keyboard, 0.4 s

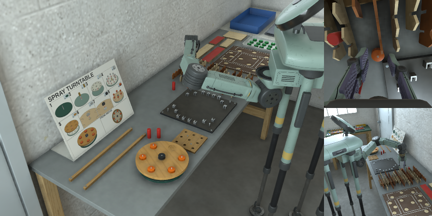R 150 956 1669, 1 100 0, 73 -1 -68, 40. Base. Camera 992, 0 56 83, 100 1 0

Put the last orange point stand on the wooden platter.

> f9
